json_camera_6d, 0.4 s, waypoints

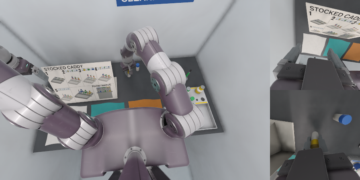R -49 -133 894, -1 40 92, 90 -39 18, 26. L -499 -54 585, 0 41 91, 100 -9 4, 94. Base. Head -6 66. Camera 855, 0 -41 -91
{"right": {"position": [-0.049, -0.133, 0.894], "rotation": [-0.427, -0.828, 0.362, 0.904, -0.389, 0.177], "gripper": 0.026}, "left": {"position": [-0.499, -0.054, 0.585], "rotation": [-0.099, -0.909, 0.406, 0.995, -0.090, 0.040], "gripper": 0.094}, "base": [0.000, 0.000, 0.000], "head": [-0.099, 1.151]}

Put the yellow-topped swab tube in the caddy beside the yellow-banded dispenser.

{"right": {"position": [0.000, -0.135, 0.846], "rotation": [-0.428, -0.825, 0.370, 0.904, -0.389, 0.179], "gripper": 0.014}, "left": {"position": [-0.499, -0.054, 0.585], "rotation": [-0.099, -0.909, 0.405, 0.995, -0.090, 0.040], "gripper": 0.094}, "base": [0.001, 0.000, 0.000], "head": [-0.099, 1.151]}
